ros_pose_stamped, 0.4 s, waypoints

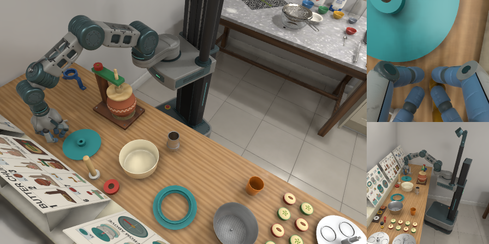R 717 101 33, 2 0 -100, 90 -43 2, 20, tips 0 -20 158, 20 0 158, 0 19 158, -20 0 157. Base. Camera 676 875 921, -42 -46 -79, -80 60 7
pose: {position: {x: 0.7168, y: 0.1008, z: 0.0329}, orientation: {x: 0.846, y: 0.533, z: 0.008, w: 0.004}}
gripper: {position: 0.0204}
thumb: {thumb_x: 0.0000, thumb_y: -0.0201, thumb_z: 0.1575}
index: {index_x: 0.0205, index_y: 0.0000, index_z: 0.1576}
middle: {middle_x: 0.0000, middle_y: 0.0193, middle_z: 0.1578}
ring: {ring_x: -0.0201, ring_y: 0.0000, ring_z: 0.1569}
base: {forward: 0.0000, left: 0.0000, turn_left: 0.000}

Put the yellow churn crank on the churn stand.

pose: {position: {x: 0.7195, y: 0.0990, z: 0.0539}, orientation: {x: 0.853, y: 0.522, z: -0.001, w: -0.001}}
gripper: {position: 0.0386}
thumb: {thumb_x: 0.0000, thumb_y: -0.0291, thumb_z: 0.1576}
index: {index_x: 0.0295, index_y: 0.0000, index_z: 0.1576}
middle: {middle_x: 0.0000, middle_y: 0.0290, middle_z: 0.1571}
ring: {ring_x: -0.0291, ring_y: 0.0000, ring_z: 0.1579}
base: {forward: 0.0001, left: 0.0000, turn_left: 0.000}
